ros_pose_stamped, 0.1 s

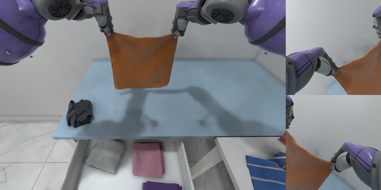R 632 -116 1124, 45 10 -89, 88 11 45, 0, tips 15 40 125, 22 51 126, 5 51 126, -13 47 122. L 634 117 1136, 47 -9 -88, -86 16 -48, 0, tips 16 -38 126, 21 -53 126, 8 -49 126, -12 -47 121. Base. Head 0 46. Camera 177 0 1280, 70 0 -72, 0 -100 0
right_pose: {position: {x: 0.6319, y: -0.1160, z: 1.1240}, orientation: {x: 0.639, y: 0.733, z: 0.188, w: 0.140}}
right_gripper: {position: 0.0000}
right_thumb: {thumb_x: 0.0154, thumb_y: 0.0398, thumb_z: 0.1250}
right_index: {index_x: 0.0219, index_y: 0.0514, index_z: 0.1260}
right_middle: {middle_x: 0.0050, middle_y: 0.0513, middle_z: 0.1258}
right_ring: {ring_x: -0.0125, ring_y: 0.0470, ring_z: 0.1218}
left_pose: {position: {x: 0.6341, y: 0.1173, z: 1.1359}, orientation: {x: -0.619, y: 0.746, z: -0.192, w: 0.155}}
left_gripper: {position: 0.0000}
left_thumb: {thumb_x: 0.0161, thumb_y: -0.0380, thumb_z: 0.1261}
left_index: {index_x: 0.0208, index_y: -0.0529, index_z: 0.1264}
left_middle: {middle_x: 0.0082, middle_y: -0.0493, middle_z: 0.1259}
left_ring: {ring_x: -0.0125, ring_y: -0.0471, ring_z: 0.1214}
base: {forward: 0.0000, left: 0.0000, turn_left: 0.000}
head: {pan: -0.001, tilt: 0.800}

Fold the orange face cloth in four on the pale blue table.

right_pose: {position: {x: 0.6362, y: -0.1168, z: 1.1305}, orientation: {x: 0.635, y: 0.734, z: 0.184, w: 0.158}}
right_thumb: {thumb_x: 0.0190, thumb_y: 0.0753, thumb_z: 0.1067}
right_index: {index_x: 0.0186, index_y: 0.0299, index_z: 0.1158}
right_middle: {middle_x: 0.0050, middle_y: 0.0408, middle_z: 0.1198}
left_pose: {position: {x: 0.6355, y: 0.1187, z: 1.1334}, orientation: {x: -0.632, y: 0.735, z: -0.185, w: 0.160}}
left_thumb: {thumb_x: 0.0195, thumb_y: -0.0769, thumb_z: 0.1072}
left_index: {index_x: 0.0192, index_y: -0.0304, index_z: 0.1161}
left_middle: {middle_x: 0.0049, middle_y: -0.0389, middle_z: 0.1198}
left_ring: {ring_x: -0.0124, ring_y: -0.0477, ring_z: 0.1211}
head: {pan: -0.001, tilt: 0.802}
